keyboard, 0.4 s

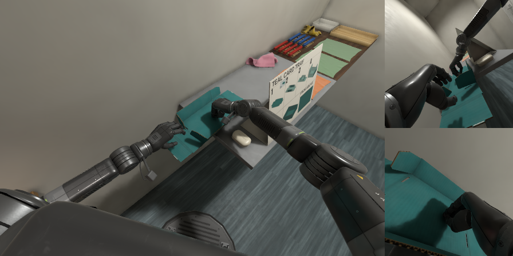R 111 596 528, -15 97 20, -61 -25 75, 0, tips 13 44 120, 22 50 126, 3 49 124, -13 51 122, -27 53 110. L -58 536 352, 49 74 46, -53 67 -51, 41, tips 15 -19 125, 21 -75 126, 4 -75 126, -12 -76 122, -28 -77 109. Base. Head 14 52. Camera 1412, 0 80 60, 100 0 0

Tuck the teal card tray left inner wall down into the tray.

L> a45 f8 s34 k1 q1 j1 z4 thumb 0 2 0 index 0 -2 0 ring 0 -1 0 little 0 -2 0
